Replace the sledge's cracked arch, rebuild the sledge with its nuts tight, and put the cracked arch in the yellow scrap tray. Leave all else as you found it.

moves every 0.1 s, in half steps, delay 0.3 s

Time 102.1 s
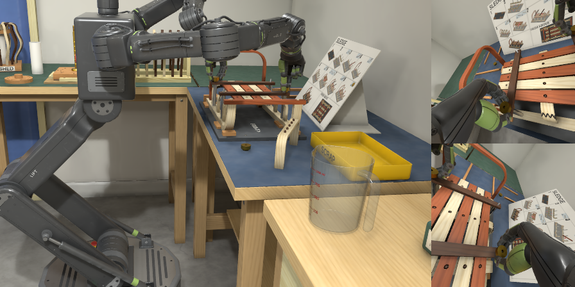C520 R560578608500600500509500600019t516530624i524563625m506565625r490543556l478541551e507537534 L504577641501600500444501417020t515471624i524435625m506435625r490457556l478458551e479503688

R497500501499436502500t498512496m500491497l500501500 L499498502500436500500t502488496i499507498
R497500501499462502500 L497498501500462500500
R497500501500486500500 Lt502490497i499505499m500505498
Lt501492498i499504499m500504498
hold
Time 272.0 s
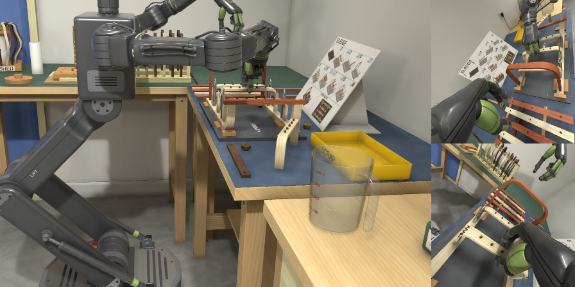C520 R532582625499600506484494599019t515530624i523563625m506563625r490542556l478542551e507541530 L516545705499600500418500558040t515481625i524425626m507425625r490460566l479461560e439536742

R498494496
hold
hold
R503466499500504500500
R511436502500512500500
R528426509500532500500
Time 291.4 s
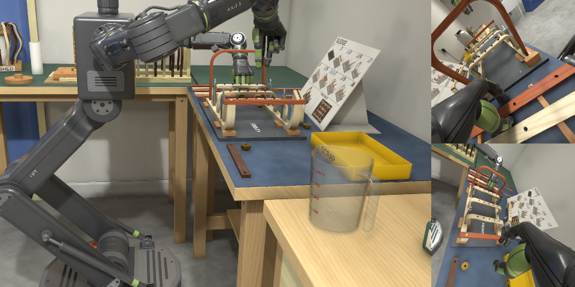C520 R534551551499600500535500594036t515521624i524573625m506573625r490540566l479539560e470530490 L528604696500600494484506599036t515478624i524428626m506427625r490460566l479461560e455557735

Lt500494500i500507500m500506500
Lt500488500i500513500m500512500
Lt500488500i500513500m500512500
Lt500496500i500502499m500505500
L497500501t501493497i499505498m500502498l500500499
Lt501485495i499508497m499505497r500500497l501500497
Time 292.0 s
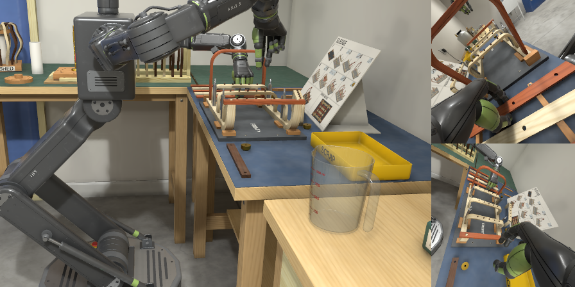C520 R534551551499600500535500594036t515521624i524573625m506573625r490540566l479539560e470530490 L528605696500600494484506599022t515473625i524436627m507436626r490460566l479461560e454557735

Lt502479493i498511497m499508496
L498494499t502480494r500500497l501499497
L498476499m500509496r500500497l501499497
L498452499
L498422496498498499500m500508497r500500497l500500498
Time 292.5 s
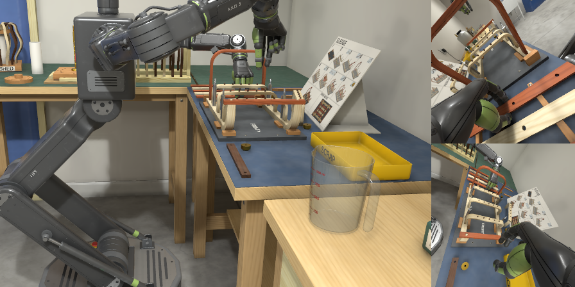C520 R534551551499600500535500594036t515521624i524573625m506573625r490540566l479539560e470530490 L528605696500600494484506599021t515472624i524436626m506436625r490460563l479461557e454557735

L497396491498494499500
L499380484496490499500m499508497r500499497l500500498e503456502
L499376480493488500500e504452501
L498376474491486499500
L500380468492482497500r500499498l500499499
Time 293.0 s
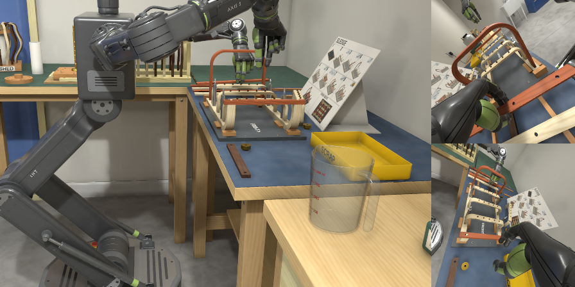C520 R534550552499600500535500594036t515521624i524573625m506573625r490540566l479539560e470530490 L528586694501600493481507598021t515472624i523436626m507436625r490460559l479460554e454553736

L503384461491478496500
L508396450491474496500
L517428429491466496500r499499499l500499499e511468491
L527460412491458496500e511474491
L530488404491456496500e515482489
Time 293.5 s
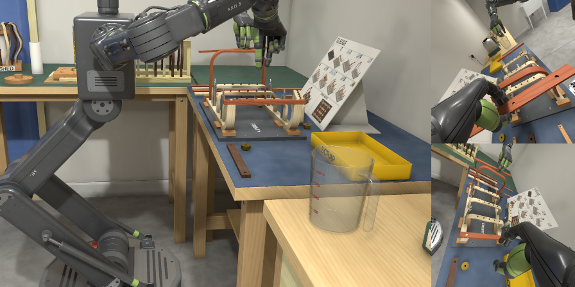C520 R534550551499600500535500594036t515521624i524573625m506573625r490540566l479539560e470530490 L529551684506599485462516591021t515472624i523436626m506436625r490458556l478459552e457539735

L532504401492454494500
L534518402493452493500
L532526403494454491500
L531532405494454491500
L528538406496452492500
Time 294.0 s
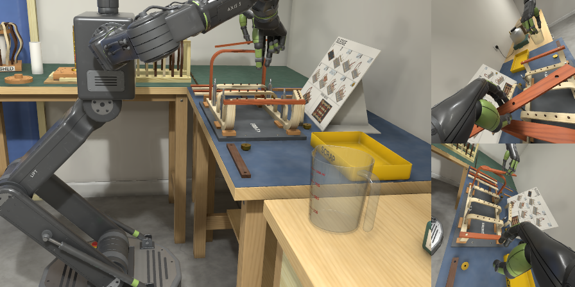C520 R534551551499600500535500594036t515521624i524573625m506573625r490540566l479539560e470530490 L538548658518597483430524567021t515472624i523436626m506436625r490457556l478458551e462533731

L524542412496448492500
L517546422497442491500
L504554445498436489500
L493560471498434489500e555508419
L488566497500444490500e540516438
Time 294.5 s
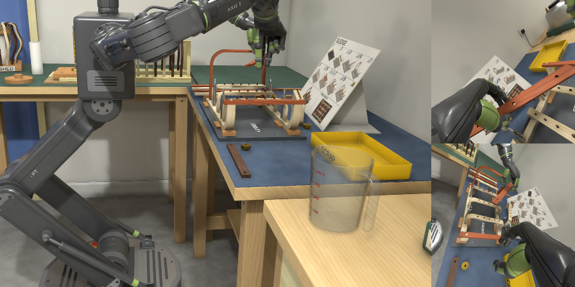C520 R534551551499600500535500594036t515521624i524573625m506573625r490540566l479539560e470530490 L547558634531595491409532526021t515472624i523436626m506436625r490457556l478458551e478530715

L487566513500458493500e526528462
L490558515499476497500e514530483
L494542508
L497522505502498501500
hold
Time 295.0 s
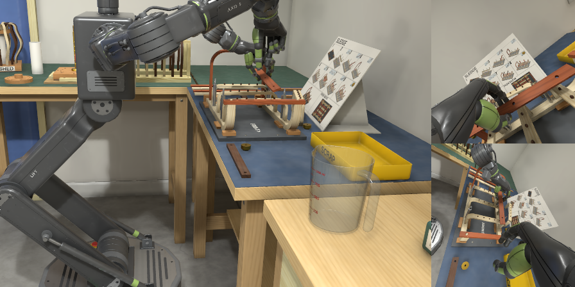C520 R534551551499600500535500594036t515521624i524573625m506573625r490540566l479539560e470530490 L545575632539592506409539485021t515472624i523436626m506436625r490457556l478458551e487535701

hold
hold
L499498502496502499500
L499500504493502500500
L499504504493502500500
